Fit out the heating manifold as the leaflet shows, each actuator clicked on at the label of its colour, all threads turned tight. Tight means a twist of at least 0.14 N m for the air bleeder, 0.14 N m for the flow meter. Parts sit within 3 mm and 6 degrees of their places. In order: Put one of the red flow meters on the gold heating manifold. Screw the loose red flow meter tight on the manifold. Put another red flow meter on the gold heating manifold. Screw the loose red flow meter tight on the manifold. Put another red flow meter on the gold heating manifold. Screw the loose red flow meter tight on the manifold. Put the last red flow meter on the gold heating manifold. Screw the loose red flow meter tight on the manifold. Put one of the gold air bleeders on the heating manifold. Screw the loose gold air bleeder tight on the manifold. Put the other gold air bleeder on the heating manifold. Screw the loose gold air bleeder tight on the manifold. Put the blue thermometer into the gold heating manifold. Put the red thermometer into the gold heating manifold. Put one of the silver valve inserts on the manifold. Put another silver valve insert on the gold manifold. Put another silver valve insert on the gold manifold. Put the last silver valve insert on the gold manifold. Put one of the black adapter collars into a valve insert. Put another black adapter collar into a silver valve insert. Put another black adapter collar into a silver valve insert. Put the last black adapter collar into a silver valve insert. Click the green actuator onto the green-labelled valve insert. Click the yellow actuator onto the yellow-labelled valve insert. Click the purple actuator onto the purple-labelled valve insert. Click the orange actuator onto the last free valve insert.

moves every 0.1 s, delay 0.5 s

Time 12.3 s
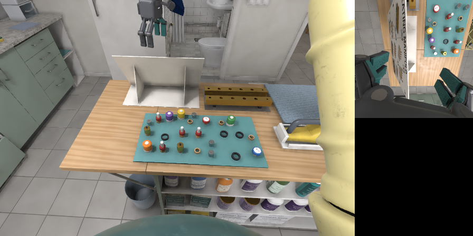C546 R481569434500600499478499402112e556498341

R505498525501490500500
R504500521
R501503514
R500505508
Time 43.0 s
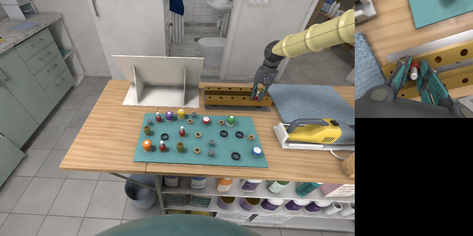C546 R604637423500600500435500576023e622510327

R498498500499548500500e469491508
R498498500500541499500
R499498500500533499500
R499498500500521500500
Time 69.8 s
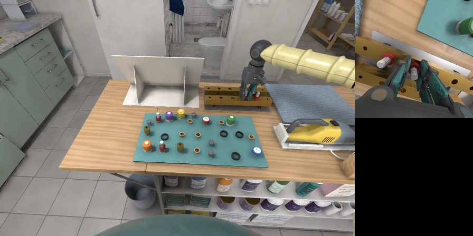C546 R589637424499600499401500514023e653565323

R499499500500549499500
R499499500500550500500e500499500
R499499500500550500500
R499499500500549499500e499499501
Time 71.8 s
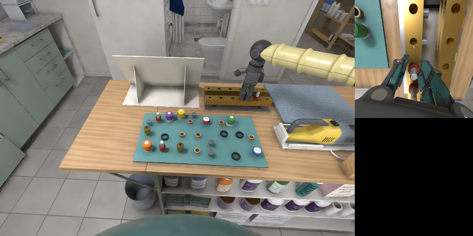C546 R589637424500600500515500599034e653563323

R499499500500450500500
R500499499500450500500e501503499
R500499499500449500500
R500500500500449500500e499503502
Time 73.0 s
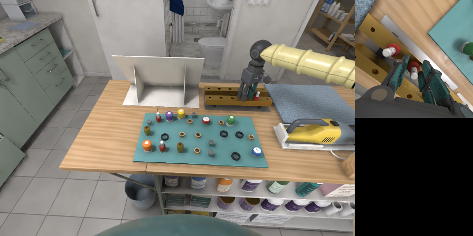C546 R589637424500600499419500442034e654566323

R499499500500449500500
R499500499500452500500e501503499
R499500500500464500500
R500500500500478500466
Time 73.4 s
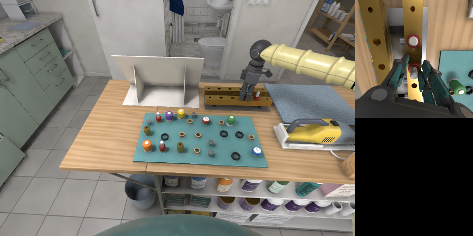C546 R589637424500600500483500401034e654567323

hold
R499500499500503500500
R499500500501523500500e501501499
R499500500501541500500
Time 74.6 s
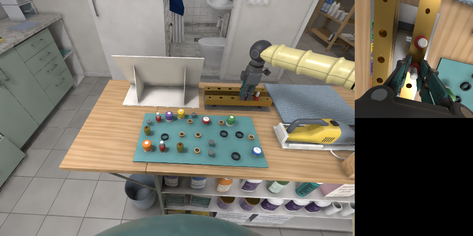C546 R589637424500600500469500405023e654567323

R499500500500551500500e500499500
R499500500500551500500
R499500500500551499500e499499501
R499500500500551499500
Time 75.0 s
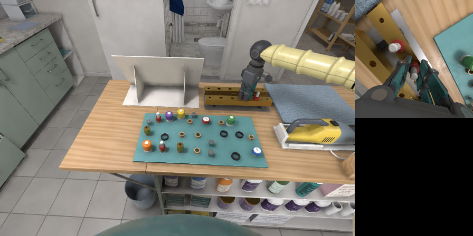C546 R589637424500600499411500455023e654566323

R499500500500551500500e500500500
R499500500500551500500
R499499500500551499500e499498501
R499500500500551499500
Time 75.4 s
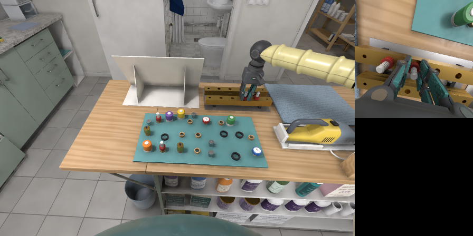C546 R589638424500600499405500531023e653565323

R499499500500551500500e499498501
R499500500500551500500
R499499500500548500500e500499500
R499499500500544500500
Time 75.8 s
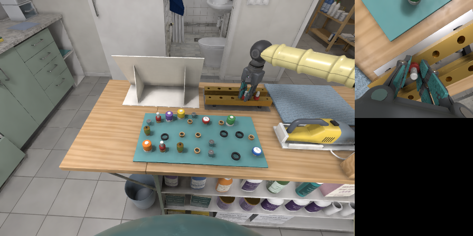C546 R589638424500600500454500589023e653565323

R499499500500539500500
R499499500500530500500e500500500
R499499500500516500500
hold
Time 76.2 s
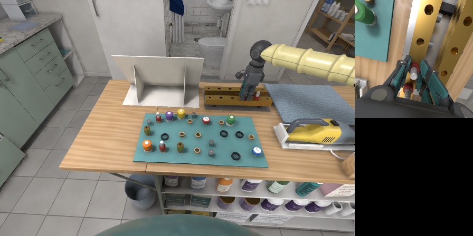C546 R589638424499600500528500596023e653563323

hold
R499500500500501500510
hold
hold
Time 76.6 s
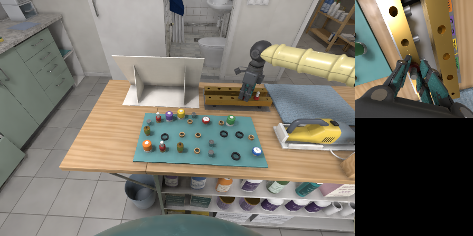C546 R589638424500600500564500577023e653563323

hold
hold
R499499500
hold
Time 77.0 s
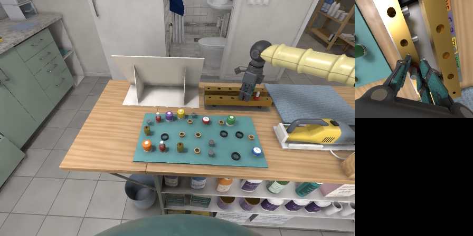C546 R589638424499600500565500576034e653563323

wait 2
R500488499
R499476499
R497467499500497499500e500490498
R493464498500492499513
R484468496500488500500
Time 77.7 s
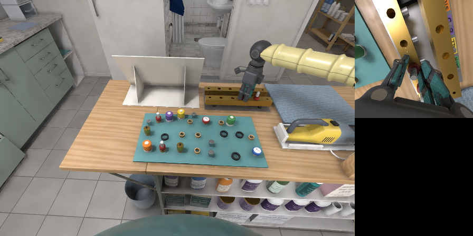C546 R589638424499600500565500576033e653563323

R473475493500485500500
R458484489500483500500e488493511
R446492486500482500500e484497516
R440501483499482500500e480496519
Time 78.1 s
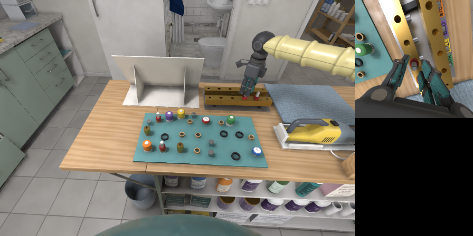C546 R588625424500600500561500579038e653558322

R438505483499483500500e478496520
R438508483500483500500e476501522
R440510483500483500500e474500522
R440511483500483501500e471501523
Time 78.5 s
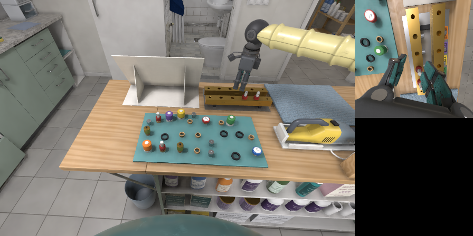C546 R571617420500600501539499592046e649555327

R439511483500483501500e469501523
R439511483500483501500e466503524
R439510483500483500500e463503524
R442510483500483500500e464504522
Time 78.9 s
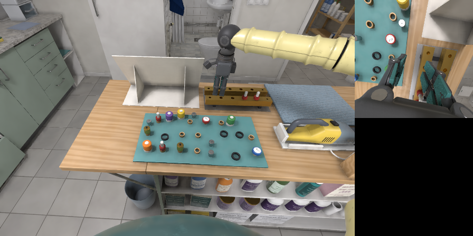C546 R544621412501600500513499599046e638554336

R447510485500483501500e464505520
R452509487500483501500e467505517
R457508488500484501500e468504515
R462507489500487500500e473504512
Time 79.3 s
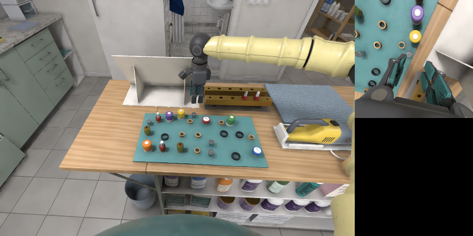C546 R517625405500600501487500599046e622554347

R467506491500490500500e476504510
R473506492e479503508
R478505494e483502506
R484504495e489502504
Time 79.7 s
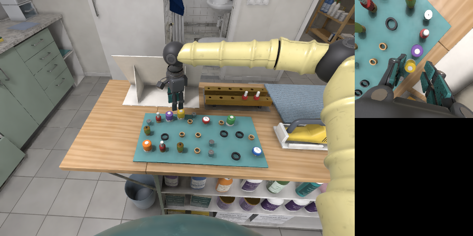C546 R496630399500600500462500593046e607556355

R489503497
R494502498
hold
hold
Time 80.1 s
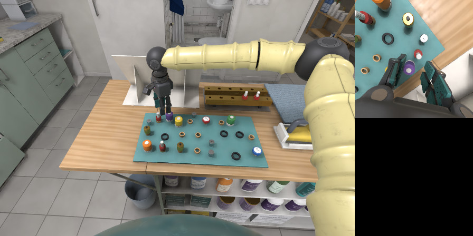C546 R483632395500600500454500589046e597557359

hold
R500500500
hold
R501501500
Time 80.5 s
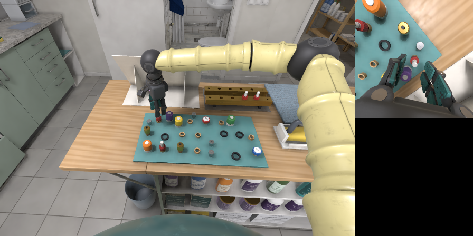C546 R480633394500600500454500589046e595558360

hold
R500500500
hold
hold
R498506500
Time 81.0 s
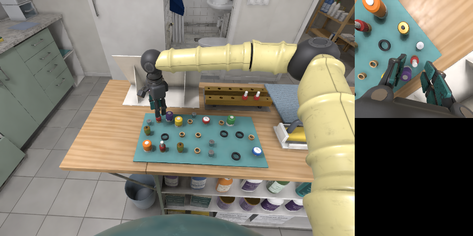C546 R480634395500600500454500589046e595558360

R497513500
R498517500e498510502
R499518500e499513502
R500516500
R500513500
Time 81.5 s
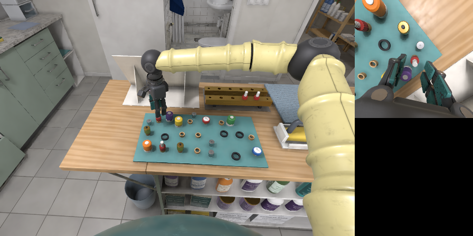C546 R480635395500600500454500589046e594558360

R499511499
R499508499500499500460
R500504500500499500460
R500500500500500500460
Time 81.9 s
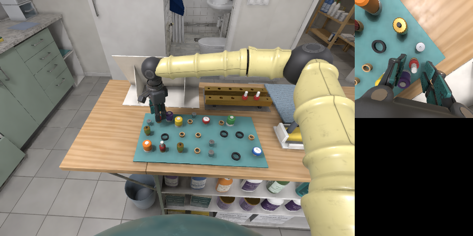C546 R480642395500600500454500589046e593563361

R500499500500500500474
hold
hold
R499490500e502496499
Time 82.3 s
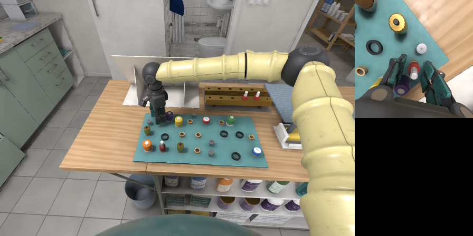C546 R480646395500600500453500589025e593564361

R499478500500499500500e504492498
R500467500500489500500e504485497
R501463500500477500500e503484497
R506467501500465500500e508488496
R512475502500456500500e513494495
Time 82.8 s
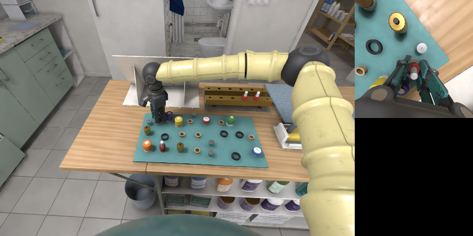C546 R480645395500600500453500589023e593563361

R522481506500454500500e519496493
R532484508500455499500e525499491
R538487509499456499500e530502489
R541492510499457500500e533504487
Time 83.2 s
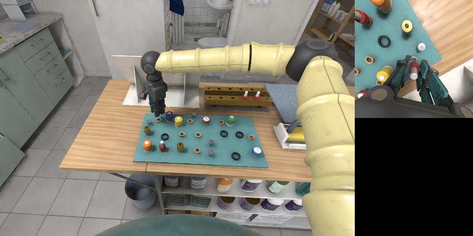C546 R480631395500600500433499574023e596557360

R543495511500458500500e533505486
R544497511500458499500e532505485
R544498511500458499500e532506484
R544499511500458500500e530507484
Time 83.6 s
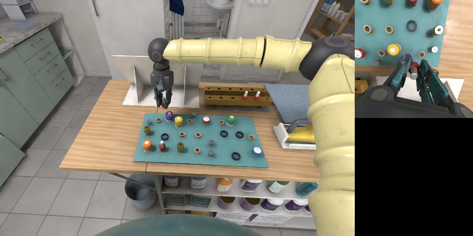C546 R491623398500600500401500515023e607557356

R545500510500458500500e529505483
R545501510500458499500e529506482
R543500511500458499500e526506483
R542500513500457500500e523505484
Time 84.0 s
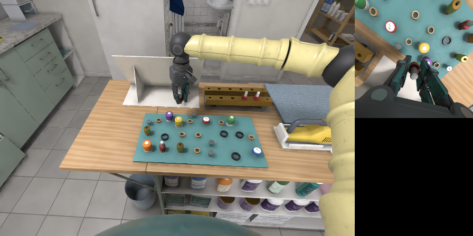C546 R510621402500600500412500452023e621559349

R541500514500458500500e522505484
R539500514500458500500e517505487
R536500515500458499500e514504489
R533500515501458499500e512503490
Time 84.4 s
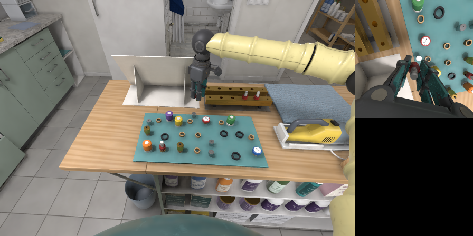C546 R530621407500600500459500409023e633562341

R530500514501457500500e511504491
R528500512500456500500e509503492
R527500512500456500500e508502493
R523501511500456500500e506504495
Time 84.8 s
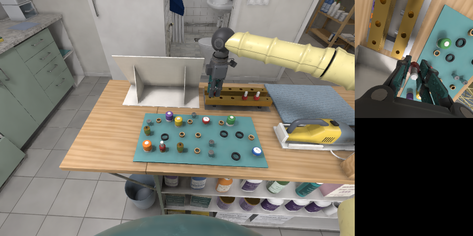C546 R548621413500600499523499403023e641564335

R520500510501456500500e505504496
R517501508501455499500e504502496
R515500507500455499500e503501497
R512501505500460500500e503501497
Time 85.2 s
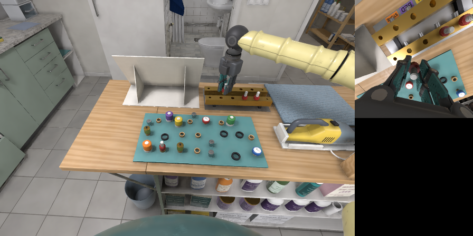C546 R562621419500600500578500437023e646566331

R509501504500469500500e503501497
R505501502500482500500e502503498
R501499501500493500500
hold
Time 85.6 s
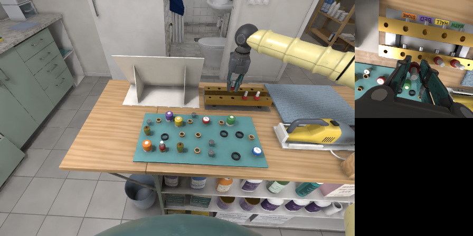C546 R571622423500600500600500500023e647567330

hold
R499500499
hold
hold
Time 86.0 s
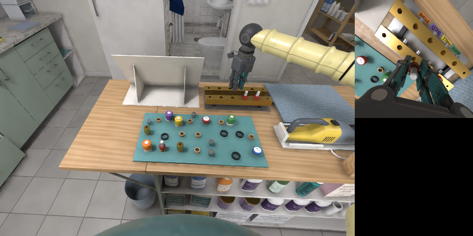C546 R574622425500600500593500538023e648567329

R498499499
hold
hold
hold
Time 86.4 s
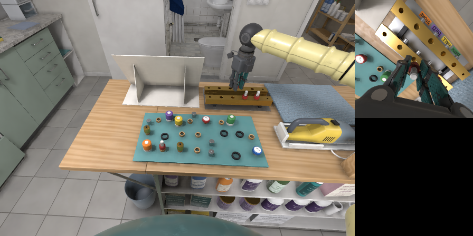C546 R574622425500600500592500538023e648567329

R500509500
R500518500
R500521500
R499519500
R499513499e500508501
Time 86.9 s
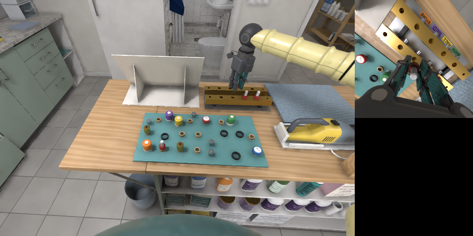C546 R574622425500600500592500538023e648567329

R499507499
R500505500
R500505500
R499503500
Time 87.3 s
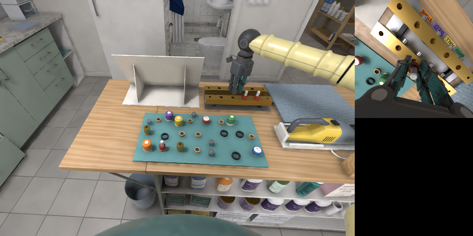C546 R574629425500600500592500538023e648569329

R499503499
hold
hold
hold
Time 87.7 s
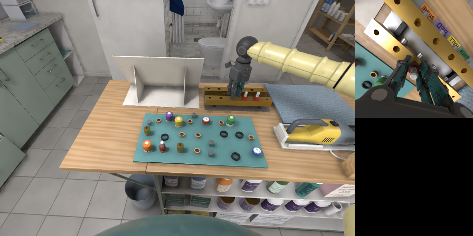C546 R574634425500600500592500538023e648573329

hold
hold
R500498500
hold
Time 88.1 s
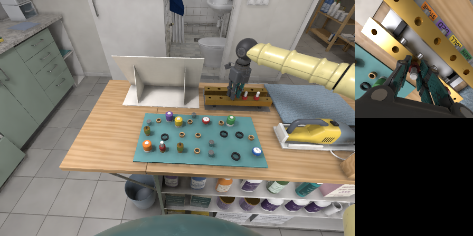C546 R574635425500600500592500538023e648573329

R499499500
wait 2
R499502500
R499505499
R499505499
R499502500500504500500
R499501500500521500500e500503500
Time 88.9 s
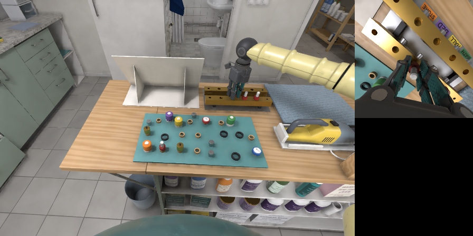C546 R574635425500600500592500538023e648573329

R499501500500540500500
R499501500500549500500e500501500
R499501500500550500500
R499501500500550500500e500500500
